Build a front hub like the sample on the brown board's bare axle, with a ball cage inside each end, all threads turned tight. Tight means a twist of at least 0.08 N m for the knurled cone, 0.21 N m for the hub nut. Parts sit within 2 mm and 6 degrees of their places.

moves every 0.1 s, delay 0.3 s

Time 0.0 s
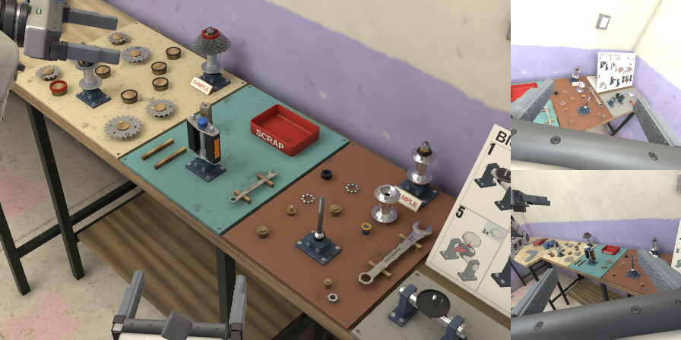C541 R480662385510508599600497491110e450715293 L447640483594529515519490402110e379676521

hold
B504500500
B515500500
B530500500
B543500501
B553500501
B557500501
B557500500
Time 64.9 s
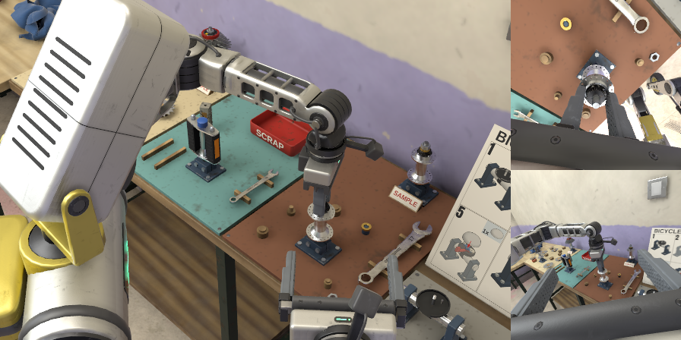C541 R525662392509508599600497491110e495714300 L530731484500600500477500403029e467674521

L500500500500441500500e500497499
L500500500500441501500
L500499500500441500500
L500500500500440500500
L499501500500440500500
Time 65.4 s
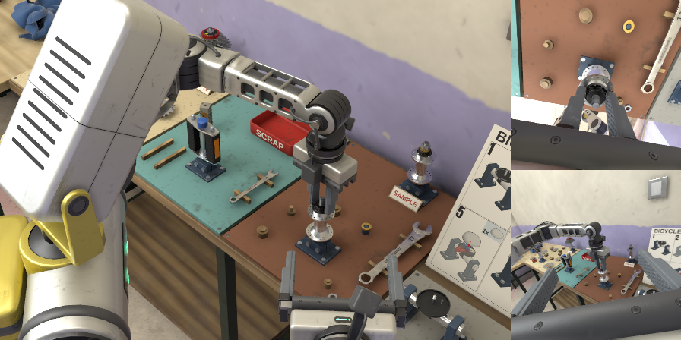C541 R525662392509508599600497491110e495714300 L530731484501600500578500437029e467674521

L500500500500441500500e500499500
L500500500500449500488
L500500500500489500500
L500501500500532500500
L500501500500552500500e499498500
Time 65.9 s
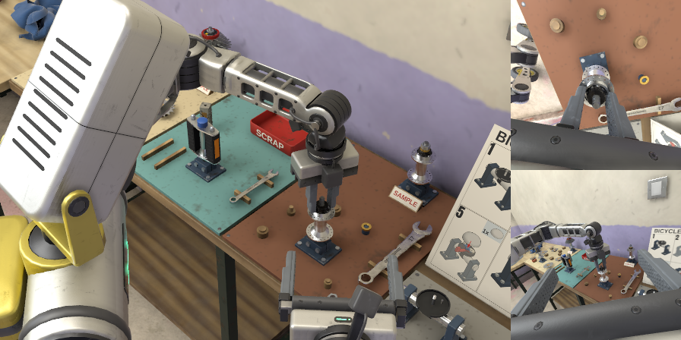C541 R525662392509508599600497491110e495714300 L530731484500600500586500551028e467673521

L500501500500556500492
L500501500500556500500
L500501500500556500500
L500501500500556500500
L500501500500556500500
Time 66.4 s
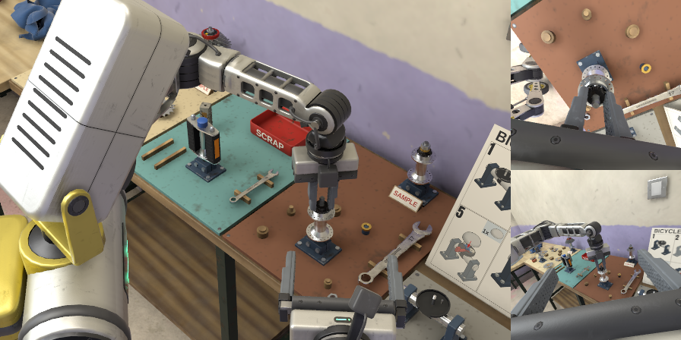C541 R525662392509508599600497491110e495714300 L530731484501600500599499488023e467673521

L500501500500556500500e500497499
L500501500500555500500
L500501500500555500500
L500501500500556500500
L500501500500556500500
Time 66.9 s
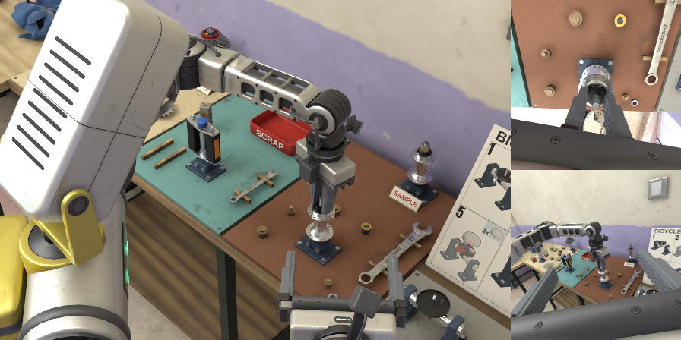C541 R525662392509508599600497491110e495714300 L530731484500600500538499408023e467673521

L500501500500556500500
L500501500500556500500
L500501500500556500500e500496499
L500500500500556500500
L500500500500552500500
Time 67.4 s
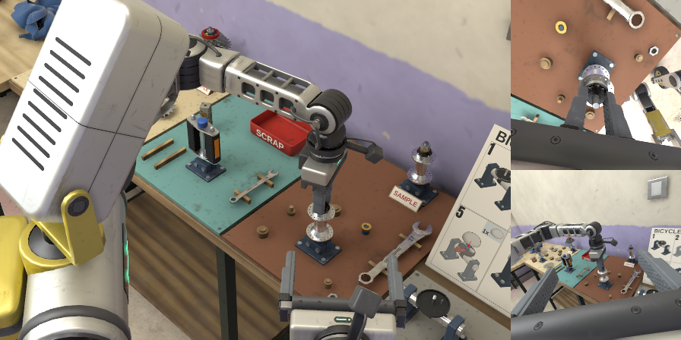C541 R525662392509508599600497491110e495714300 L530731484500600499448500415023e467674521

L500500500500534500500
hold
hold
hold
L500500500500502500514
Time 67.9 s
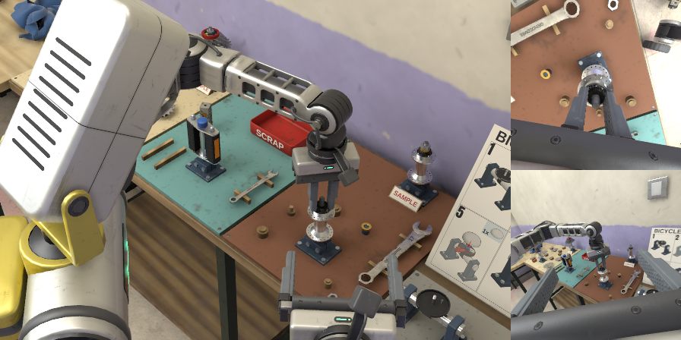C541 R525662392509508599600497491110e495714300 L530731484500600500401500488022e468673520

hold
hold
hold
L500496500
L500488500
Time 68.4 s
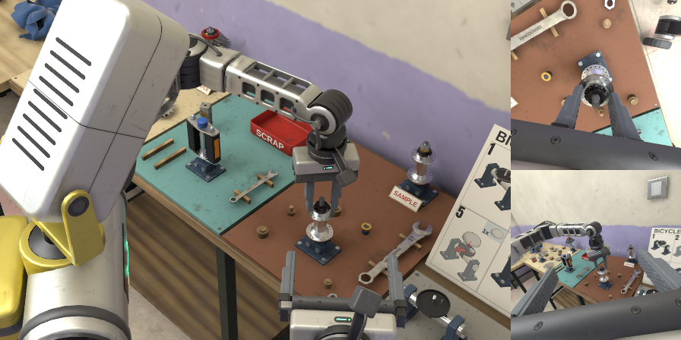C541 R525662392509508599600497491110e495714300 L530731484500600500401500490036e468673520

L504483502500496499500
L511482505500488498500
L518485507500479498497
L524491510501471497500
L526497511501466496500
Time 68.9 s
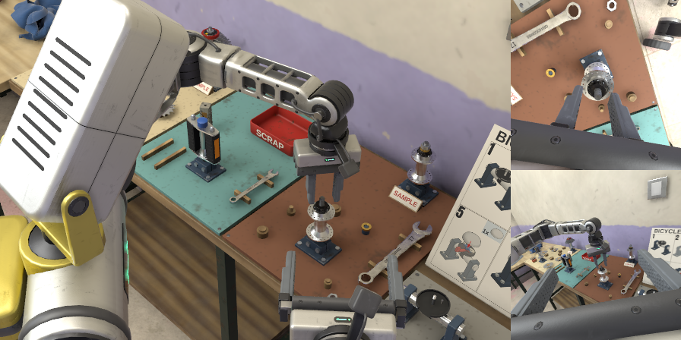C541 R525662392509508599600497491110e495714300 L531726485501600500401501485036e468672520

L525501511500464495500
L523504510499464495500
L521508509498464495500
L519513508498464494500e506501496
L516516507498465494500e505504497
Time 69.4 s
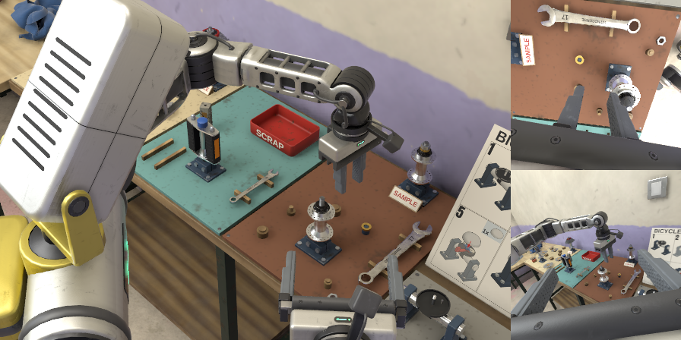C541 R525662392509508599600497491110e495714300 L544723491507600502426506433033e473671517

L513519505497465494500e504508498
L510523504496464494500
L507526504496465494500
L505530503496466494500
L504529502496473495500
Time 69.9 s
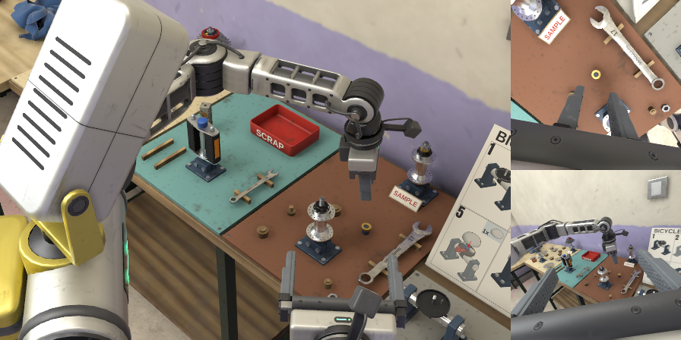C541 R525662392509508599600497491110e495714300 L553731494514599504486507401033e476674515

L502523500498485497500
L501514500499495499500
hold
L500501500500500500500
hold
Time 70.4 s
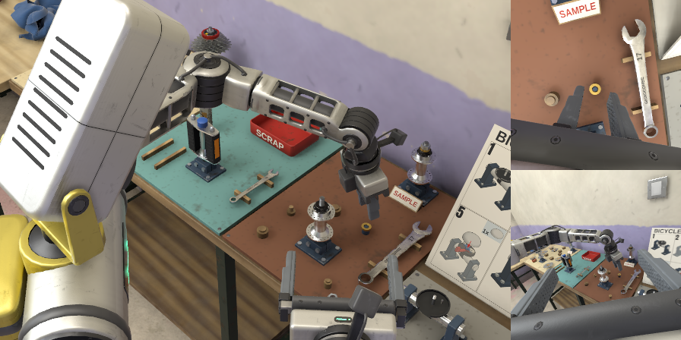C541 R525662392509508599600497491110e495714300 L555745495520598507532500405033e477680515

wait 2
L499506500
L499514499
L500520499
L501520500
L500516500
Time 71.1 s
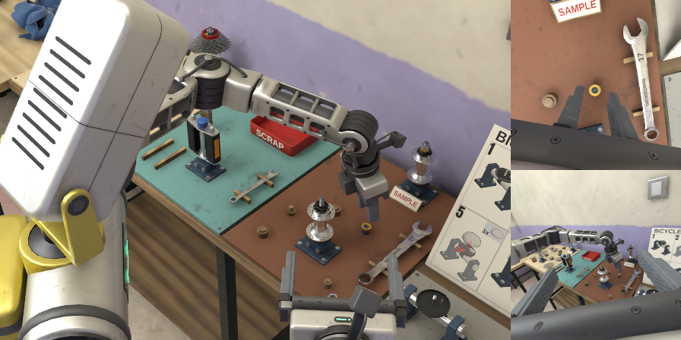C541 R525662392509508599600497491110e495714300 L555747495520598507532500405033e477681515

L500510500
L500505500
L500502500
hold
L500500500500500500483
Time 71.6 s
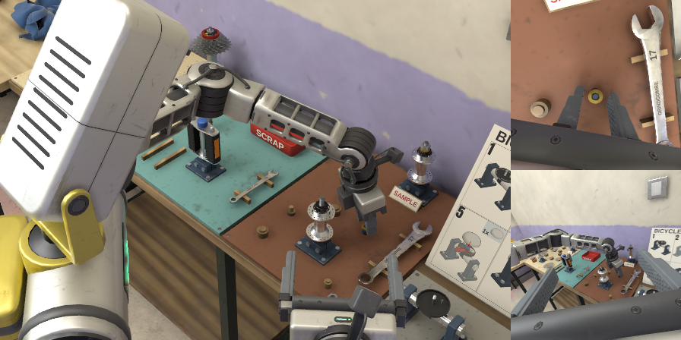C541 R525662392509508599600497491110e495714300 L555756495520598507532500405033e478685513

hold
hold
hold
hold
L500499500500500500496
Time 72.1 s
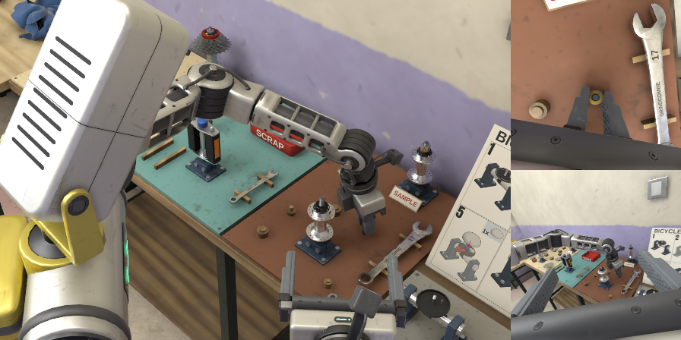C541 R525662392509508599600497491110e495714300 L555756495520598507532500405019e478685513

hold
L500500500
hold
L500499500
L500493500
L500486500
L498475499
L494466498
L487459494
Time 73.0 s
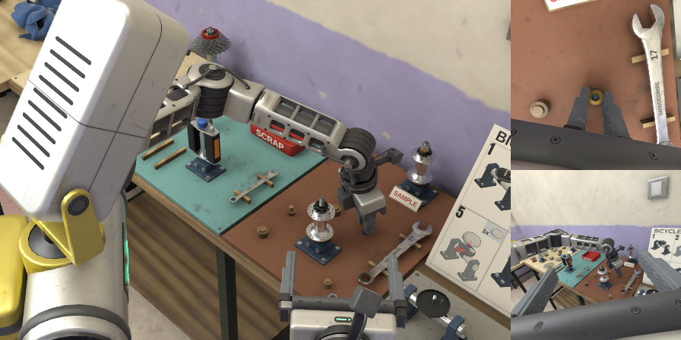C541 R525662392509508599600497491110e495714300 L555755495520598507532500405019e477685514

L479457491500501500500e485479512
L472458488
L468462486500501501500
L467468486
L468474487500501501500
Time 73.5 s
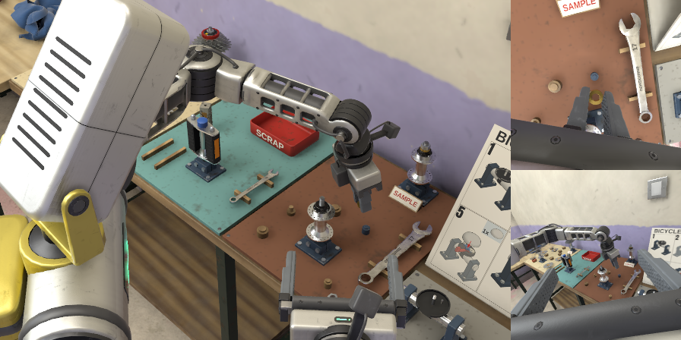C541 R525662392509508599600497491110e495714300 L550736493521598507531500405019e472676518

L474484490
L482495492
L490505495
L496510498
L499508500
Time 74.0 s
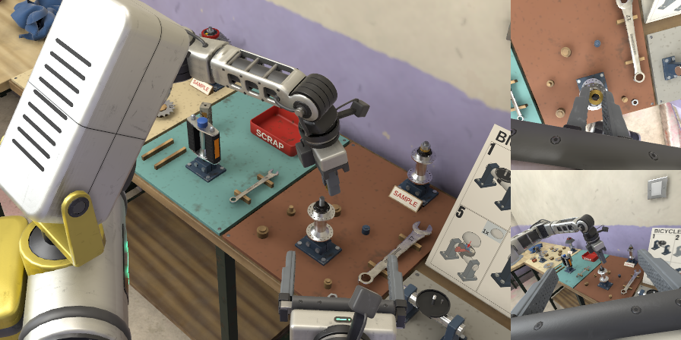C541 R525662392509508599600497491110e495714300 L533720486520598507530500405019e462671523

hold
hold
hold
L500503500
L500507500
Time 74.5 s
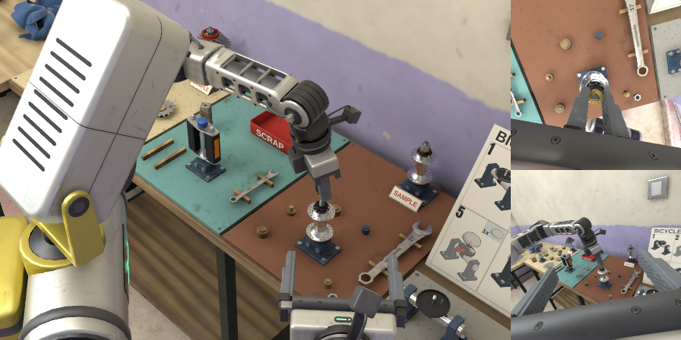C541 R525662392509508599600497491110e495714300 L530723485520598507530500405019e461672523

L500508500
L500507500
L500504500
hold
hold
L500503500
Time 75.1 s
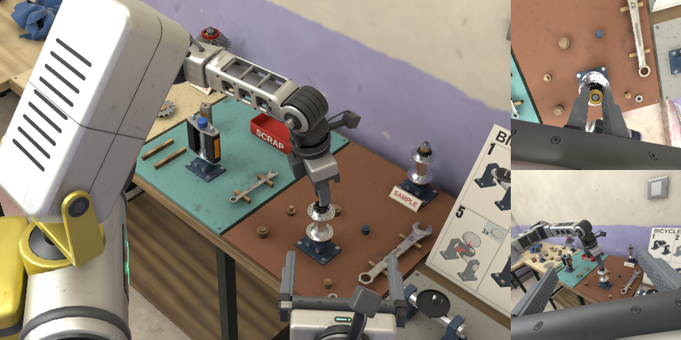C541 R525662392509508599600497491110e495714300 L530726484520598507530500405019e461673523

L500506500
L500507500
L500505500
L500503500
hold
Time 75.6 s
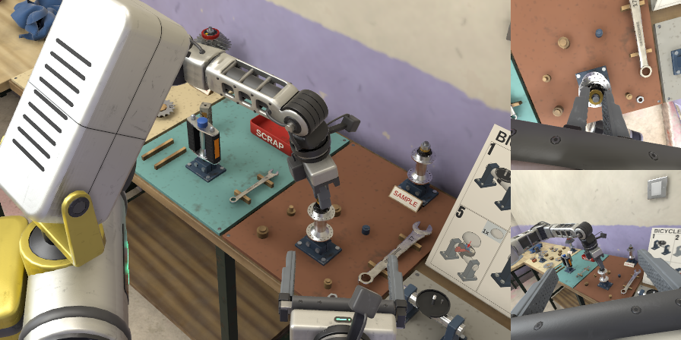C541 R525662392509508599600497491110e495714300 L530728485520598507530500405019e461674523

hold
hold
L500500500500500500514
hold
hold
hold
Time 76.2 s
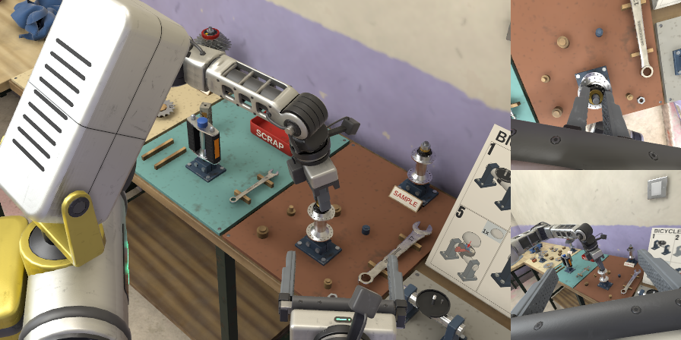C541 R525662392509508599600497491110e495714300 L530729484520598507530500405019e461674523

L500496500
L500488499
L501482497500503500500
L501481492501507501500
L502486486502512503500
L503495478503519504500
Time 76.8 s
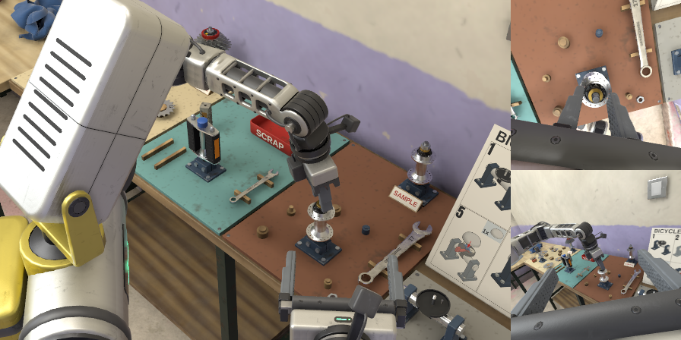C541 R525662392509508599600497491110e495714300 L530727484520598507530500405033e461673523

L505503473503526505500e521494489
L504509471503531506500e523496487
L504513472503534505500
L503516474503535505500
L503517477503535505500
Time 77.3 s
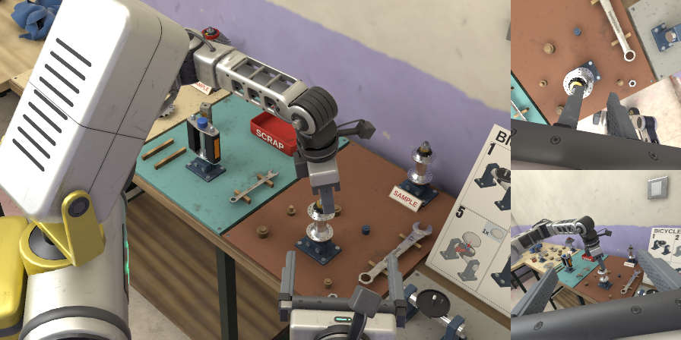C541 R525662392509508599600497491110e495714300 L532722475516599505500505400033e469671520

L503518478502534505500
L503520479501534505500
L502523480500535505500
L502527482500534505500
L501532486500531504500
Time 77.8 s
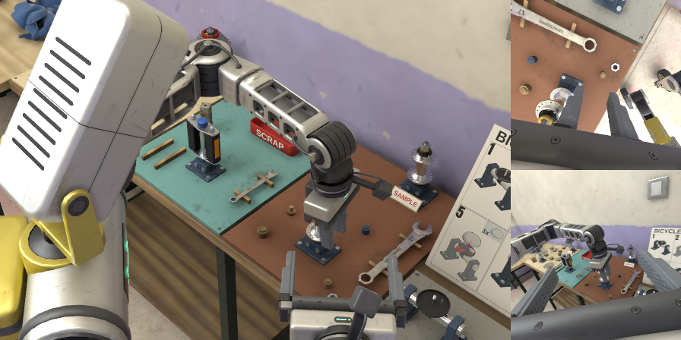C541 R525662392509508599600497491110e495714300 L534730461508600503439507421033e480673512

L500530491499523503500
L500523496499512501500
L500514500500505500500
hold
L501500500
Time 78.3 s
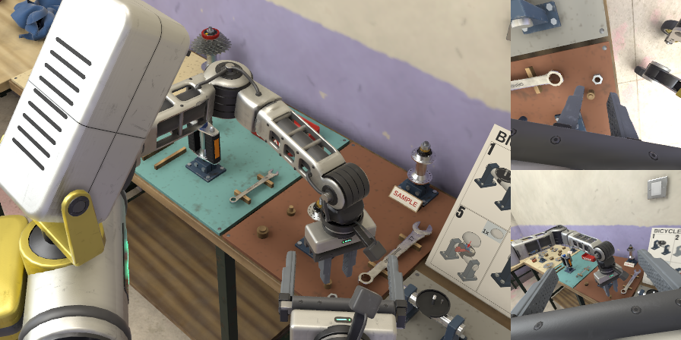C541 R525662392509508599600497491110e495714300 L535745453500600500405500468033e487680506

hold
hold
L500507500
L499514499500501500500
L498520499
L499521499500501500500
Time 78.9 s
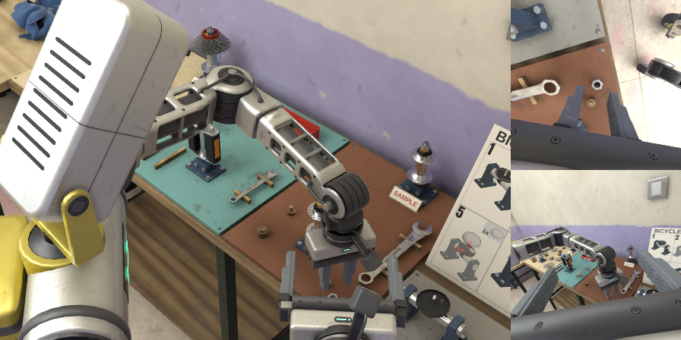C541 R525662392509508599600497491110e495714300 L535749453500600500404500472033e487682505

L500517500e501504498
L500511500
L500504500
hold
L500500500500500500480
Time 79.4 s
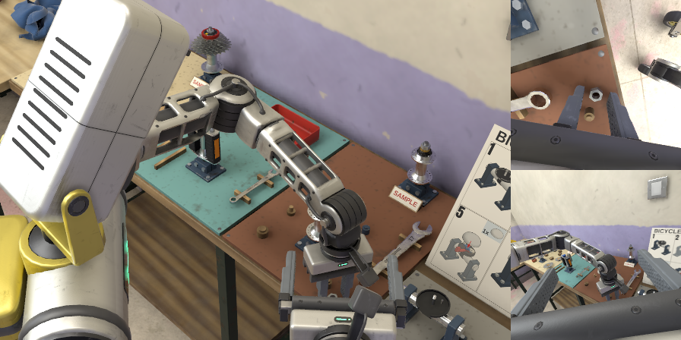C541 R525662392509508599600497491110e495714300 L535759452500600500404500473033e488685504

hold
hold
hold
hold
L500500500500500500495
